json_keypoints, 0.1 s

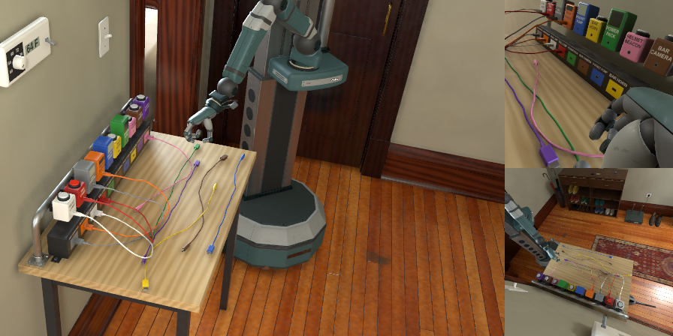R 306 -599 58, 43 -17 -89, -14 -98 13, 17, tips 17 25 107, 17 70 107, 6 43 74. Base. Camera 1969 -1476 1216, -69 47 -55, 49 86 11
{"arm": {"points": [254.3, -577.6, 164.0, 308.1, -580.5, 55.2, 303.1, -616.7, 59.9], "thumb": [17.1, 24.6, 106.6], "index": [17.2, 69.7, 107.5], "middle": [5.7, 43.2, 74.2]}, "base": [0.0, 0.0, 0.000]}

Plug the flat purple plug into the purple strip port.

{"arm": {"points": [249.1, -568.8, 145.5, 320.0, -573.6, 47.0, 309.7, -609.1, 48.3], "thumb": [17.5, 24.0, 106.6], "index": [17.3, 69.8, 107.4], "middle": [5.7, 43.2, 73.7]}}
